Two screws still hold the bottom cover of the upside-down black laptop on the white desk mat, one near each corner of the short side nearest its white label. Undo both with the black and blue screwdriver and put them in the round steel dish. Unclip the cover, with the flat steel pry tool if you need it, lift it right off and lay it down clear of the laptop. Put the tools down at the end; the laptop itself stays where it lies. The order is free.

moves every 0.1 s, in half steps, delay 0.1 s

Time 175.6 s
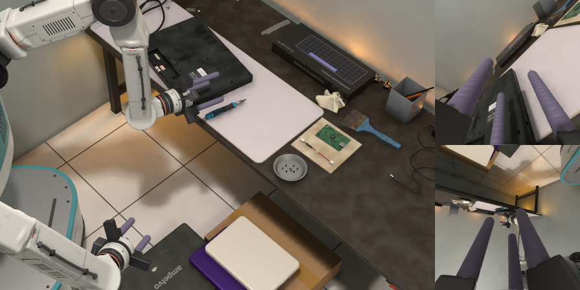C551 R459859467523557579430566473048e396737408 L505872608584510554542550424073e443768578

L425498583499500502500e494490527
L426500586497498501500e495494526
L426500586499498502500e496498528
L426500586499500502500e498502529
L427500584499500502500e499506531
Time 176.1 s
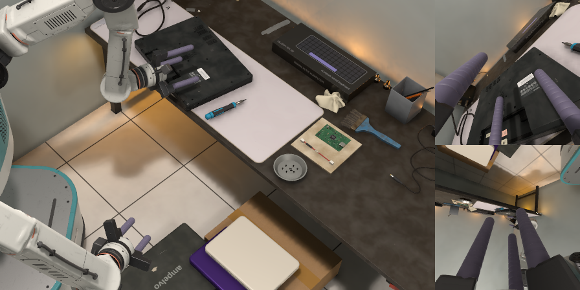C551 R459859467523557579430566473048e396737408 L487871629584513553541550424098e441766584

L427500584498498503500e499510531
L426500586
L427500584499500502500
L427502584499500502500
L428504582499498502500e503532535
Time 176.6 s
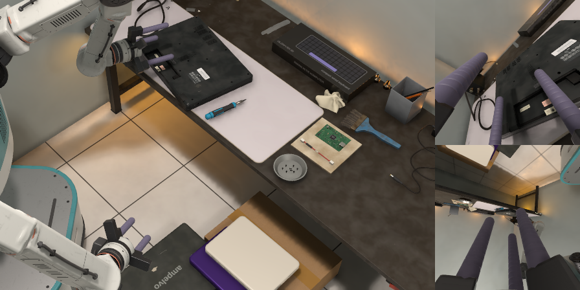C551 R459859467523557579430566473048e396737408 L467871652583516553540549423098e441770593

L433512576498498503500e503540535
L456532550
L479546525
L493534507
hold
